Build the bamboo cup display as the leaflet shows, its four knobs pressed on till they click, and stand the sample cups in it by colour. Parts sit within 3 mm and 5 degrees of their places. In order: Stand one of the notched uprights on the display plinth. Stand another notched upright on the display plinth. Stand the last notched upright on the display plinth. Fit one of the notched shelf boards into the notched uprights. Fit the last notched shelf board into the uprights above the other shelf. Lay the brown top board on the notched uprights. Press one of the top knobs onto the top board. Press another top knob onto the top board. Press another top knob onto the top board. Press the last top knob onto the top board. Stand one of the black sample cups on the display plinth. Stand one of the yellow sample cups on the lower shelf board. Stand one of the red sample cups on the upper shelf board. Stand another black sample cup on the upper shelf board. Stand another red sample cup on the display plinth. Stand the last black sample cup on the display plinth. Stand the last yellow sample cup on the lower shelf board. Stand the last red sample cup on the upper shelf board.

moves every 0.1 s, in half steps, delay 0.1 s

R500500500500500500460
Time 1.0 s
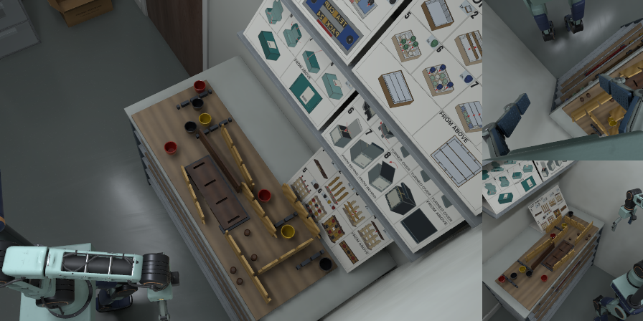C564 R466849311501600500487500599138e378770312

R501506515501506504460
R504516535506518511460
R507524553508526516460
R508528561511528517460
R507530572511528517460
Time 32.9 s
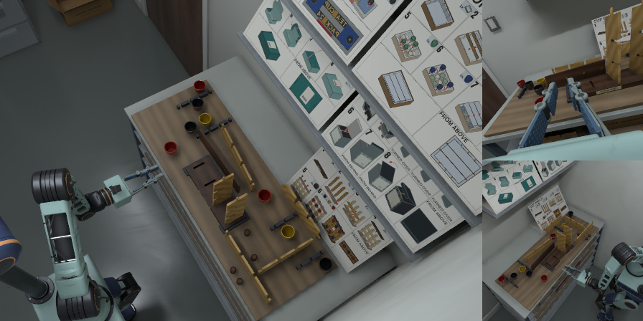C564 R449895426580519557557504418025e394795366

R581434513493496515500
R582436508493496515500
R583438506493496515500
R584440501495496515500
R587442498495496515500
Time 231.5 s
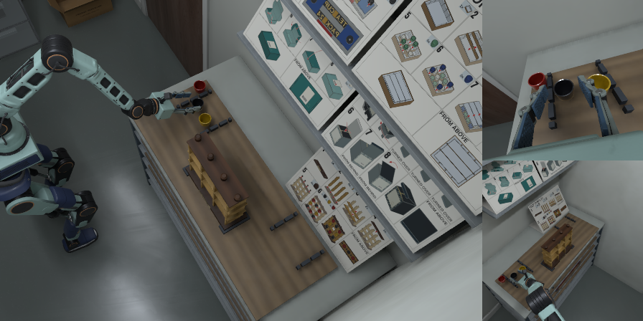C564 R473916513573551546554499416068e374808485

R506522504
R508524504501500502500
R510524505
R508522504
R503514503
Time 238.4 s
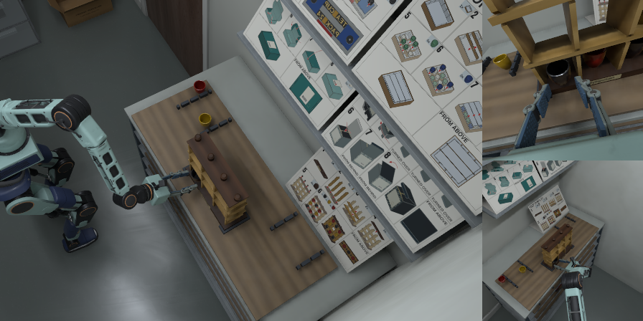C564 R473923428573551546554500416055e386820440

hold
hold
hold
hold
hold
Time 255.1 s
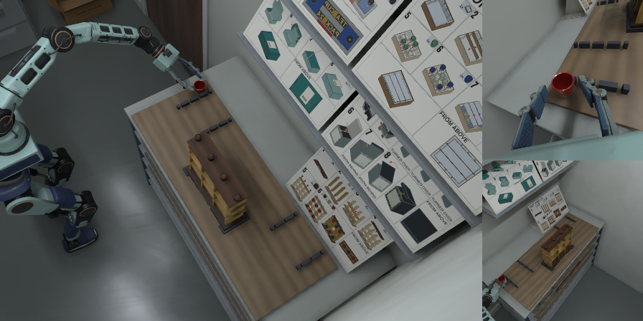C564 R474923543577550460454500411068e355845530

R509524497
R508524497
R503516497
hold
hold
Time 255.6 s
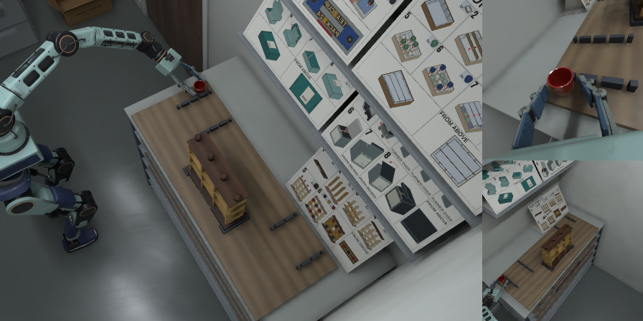C564 R475927542577550460454500411068e357849530

R500500500498500501469
hold
R500500500500500500500
hold
hold
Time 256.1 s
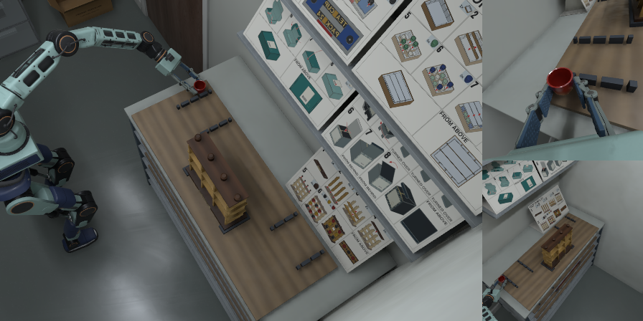C564 R475927542577550460454499411047e357849530

hold
hold
hold
R502474499
R499446498
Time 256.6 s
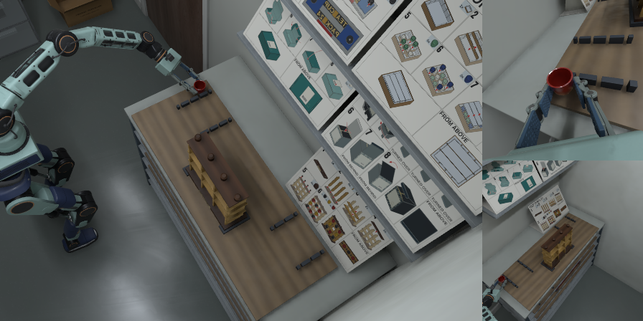C564 R475927542577550460454499411047e357849530

R495434491500498500500
R488440479500496500500
R478450459500486500500e448420504
R471460438500478500500
R466466425500474500500
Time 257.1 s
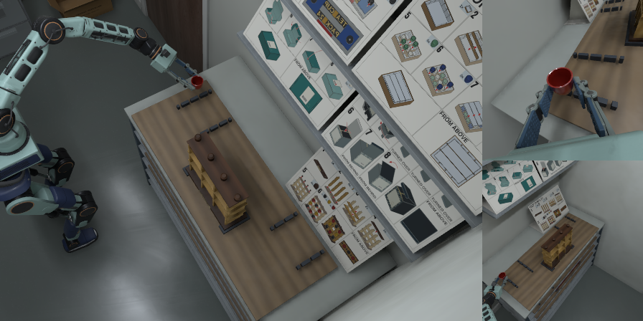C564 R471910534581549469465500406047e345827530

R466474419498474501500
R468480414499474503500
R470480413499476503500e410600563
R473472414498476501500e435624554
R478464417499472496500e481606528
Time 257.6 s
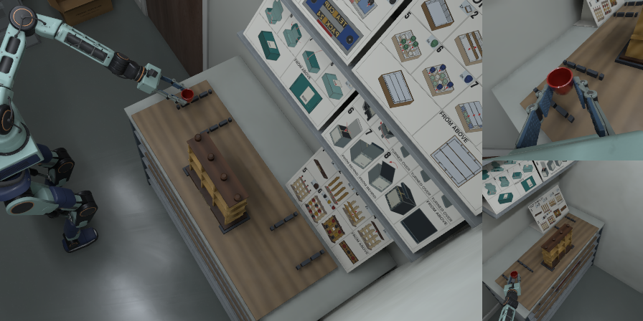C564 R463903511585551490490499401047e323840542

R481464407500468496500e524576508
R483466402501468497500e563546492
R483470397500468500500e595518475
R485472395500468500500e621498458
R487474394499468498500e638488436
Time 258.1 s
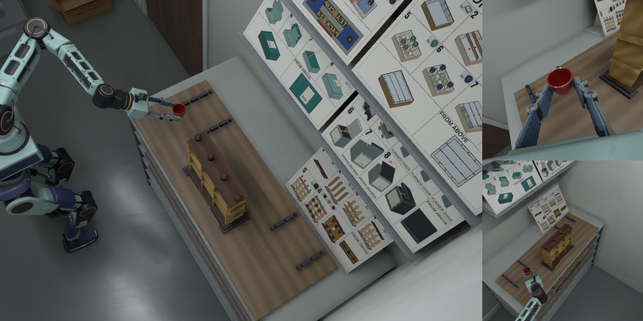C564 R457894484585550516520499402047e340851539

R491476395500466500500e650480415
R494476391500466500500e653464388
R498476390500466500500e638432366
R500476389502468499500e618406341
R505474387502476499500e586404345
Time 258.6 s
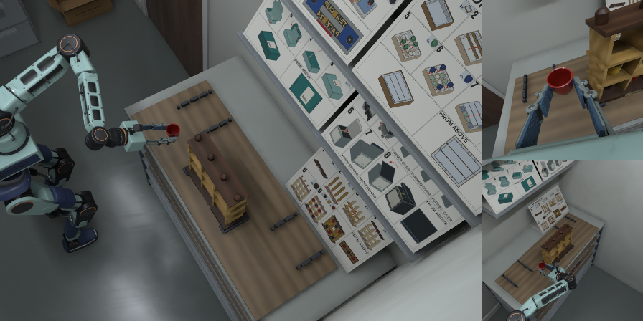C564 R455888455576550542549499413047e376837508

R512474389500488500500e552416359
R523476395e529426372
R536478401e520448386
R548484423
R555490452
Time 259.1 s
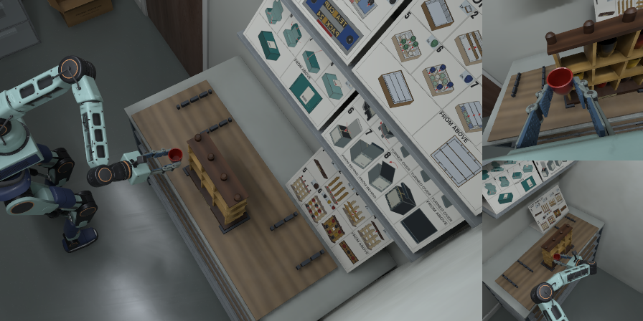C564 R463882428573550547555500416047e386821475

R539496479
R515498494
R503500501
hold
hold
